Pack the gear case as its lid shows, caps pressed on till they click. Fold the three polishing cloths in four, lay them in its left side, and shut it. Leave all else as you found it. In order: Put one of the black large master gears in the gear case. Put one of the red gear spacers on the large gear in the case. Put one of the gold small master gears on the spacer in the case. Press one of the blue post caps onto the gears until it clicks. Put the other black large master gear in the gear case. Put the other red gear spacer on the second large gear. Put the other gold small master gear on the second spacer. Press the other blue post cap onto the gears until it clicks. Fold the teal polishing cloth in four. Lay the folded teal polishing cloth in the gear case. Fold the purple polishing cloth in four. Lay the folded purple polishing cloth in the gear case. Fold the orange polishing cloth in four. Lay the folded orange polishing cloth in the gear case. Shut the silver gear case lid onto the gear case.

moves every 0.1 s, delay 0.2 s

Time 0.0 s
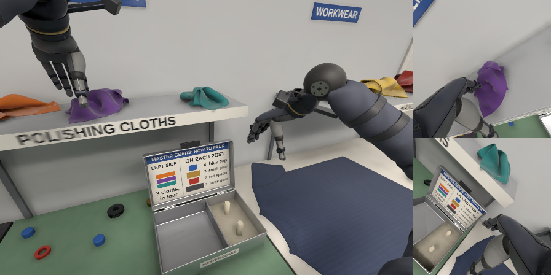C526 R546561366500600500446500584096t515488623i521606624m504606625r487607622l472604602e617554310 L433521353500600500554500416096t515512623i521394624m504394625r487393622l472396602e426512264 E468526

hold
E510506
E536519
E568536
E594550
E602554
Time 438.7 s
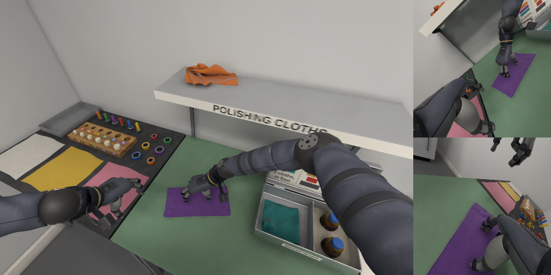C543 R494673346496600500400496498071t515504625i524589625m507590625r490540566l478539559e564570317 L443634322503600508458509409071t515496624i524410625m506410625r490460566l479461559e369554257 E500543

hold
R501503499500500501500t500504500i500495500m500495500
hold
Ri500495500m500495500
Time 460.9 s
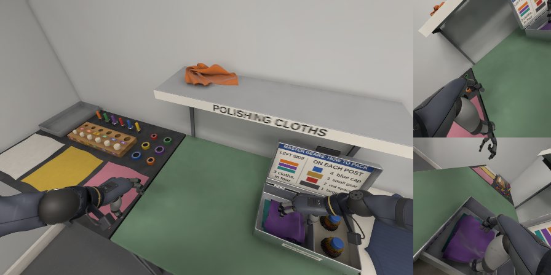C543 R583664323490599504408490537070t515504624i524589626m506589625r490540566l478539560e638565263 L443634322503600508458509409071t515496624i524410625m506410625r490460566l479461559e369554257 E500543

R500496500
R501494499
R501490499
R500485500
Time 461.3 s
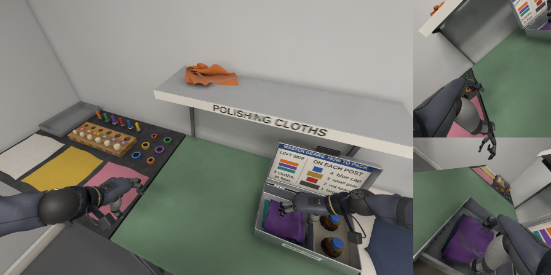C543 R583662323490599504408490537070t515504624i524589626m506589625r490540566l478539560e638564263 L443634322503600508458509409071t515496624i524410625m506410625r490460566l479461559e369554257 E500543

R498481500
R498478498
R497476496
R496475495500502500500
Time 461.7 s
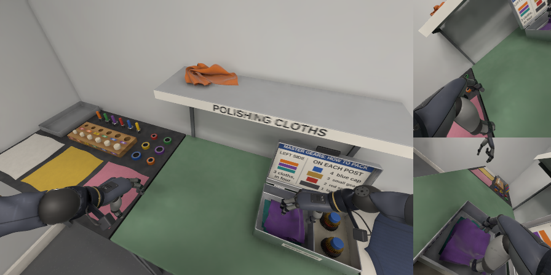C543 R583656323490599504408489537070t515504624i524589626m506589625r490540566l478539560e639561260 L443634322503600508458509409071t515496624i524410625m506410625r490460566l479461559e369554257 E500543

R495477494499504499500
R495479492499504499500
R494481491500503500500
R494484491500503500500
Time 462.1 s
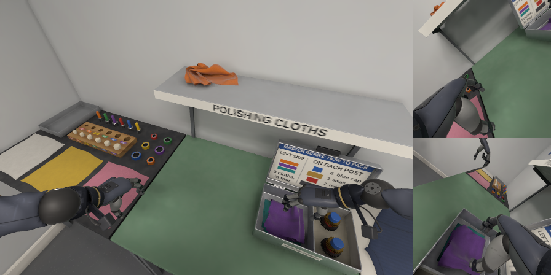C543 R582646321491600504409490540070t515504624i524589626m506589625r490540566l478539560e641557254 L443634322503600508458509409071t515496624i524410625m506410625r490460566l479461559e369554257 E500543

R495487491
R496489492499502500500
R497492495
hold
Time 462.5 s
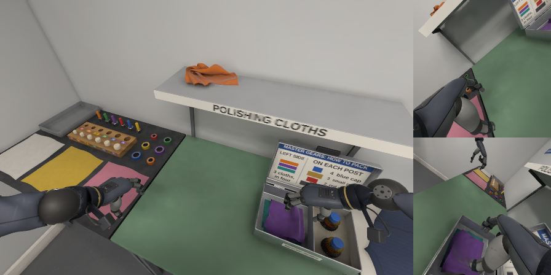C543 R580638317492600504411491544070t515504624i524589626m506589625r490540566l478539560e643555248 L443634322503600508458509409071t515496624i524410625m506410625r490460566l479461559e369554257 E500543

R499500499500500500500
R500500500
hold
R501503499t500510500i500492500m500492500
